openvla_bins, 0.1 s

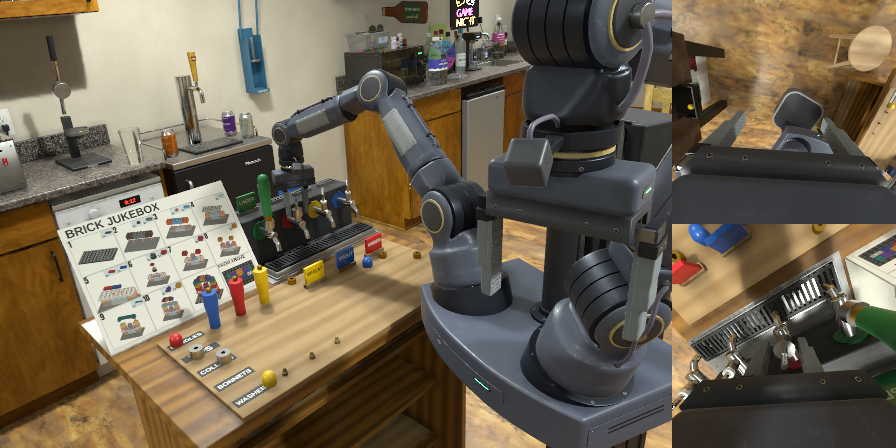R -110 -40 1522, 8 92 38, -94 20 -28, 39. L 187 63 454, 9 92 38, -72 -21 66, 110. Base. Camera 674, -8 -92 -38

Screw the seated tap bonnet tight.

128 128 128 127 121 125 47 128 128 128 128 128 128 255 128 128 128
